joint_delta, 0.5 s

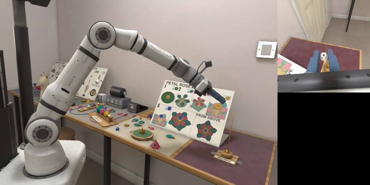R joints -19 26 88 -66 34 -95, 771 119 263, 79 -27 -55, -33 -94 -1, 19. Torso joints 352. Base. Camera 385 -696 475, 3 97 -23, 100 -2 5

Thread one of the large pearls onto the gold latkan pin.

R533557431524478455496 B500500500
